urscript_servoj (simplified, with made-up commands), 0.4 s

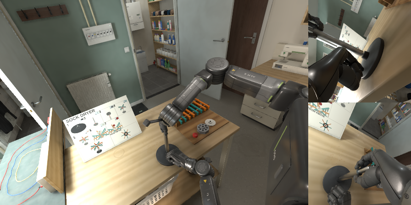R joints 101 15 -108 96 68 -94 123, 496 -67 201, 0 1 -100, 74 -67 0, 14, tips 15 31 124, 24 60 126, 6 61 125, -10 42 56, -22 42 51. L joints 14 6 -58 95 -51 -59 45, 459 -27 22, 64 23 -74, -75 41 -52, 0, tips 21 -44 80, 17 -48 125, 6 -43 75, -10 -40 66, -22 -38 60. Torso joints 384. Base. Camera 168 351 758, 55 -62 -56, -81 -57 -15
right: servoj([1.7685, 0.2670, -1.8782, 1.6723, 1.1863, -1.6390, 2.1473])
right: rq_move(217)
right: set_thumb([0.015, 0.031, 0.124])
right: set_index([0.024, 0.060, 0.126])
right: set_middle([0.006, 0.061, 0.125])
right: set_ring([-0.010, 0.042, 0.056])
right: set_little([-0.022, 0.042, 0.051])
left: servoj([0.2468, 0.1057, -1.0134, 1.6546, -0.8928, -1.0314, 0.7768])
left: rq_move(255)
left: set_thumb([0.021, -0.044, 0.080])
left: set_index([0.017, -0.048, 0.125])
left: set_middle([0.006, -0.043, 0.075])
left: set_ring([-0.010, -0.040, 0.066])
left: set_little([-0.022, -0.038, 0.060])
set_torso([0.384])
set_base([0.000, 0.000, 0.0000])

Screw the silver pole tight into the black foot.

right: servoj([1.7302, 0.1664, -1.8477, 1.4986, 1.3021, -1.8120, 2.3753])
right: rq_move(255)
right: set_thumb([0.017, 0.039, 0.122])
right: set_index([0.023, 0.055, 0.124])
right: set_middle([0.006, 0.058, 0.124])
right: set_ring([-0.011, 0.043, 0.055])
right: set_little([-0.021, 0.041, 0.052])
left: servoj([0.2446, 0.1057, -1.0154, 1.6316, -0.8852, -1.0234, 0.7853])
left: set_thumb([0.021, -0.045, 0.080])
left: set_index([0.018, -0.038, 0.121])
left: set_middle([0.006, -0.043, 0.076])
set_base([0.000, 0.000, -0.0001])
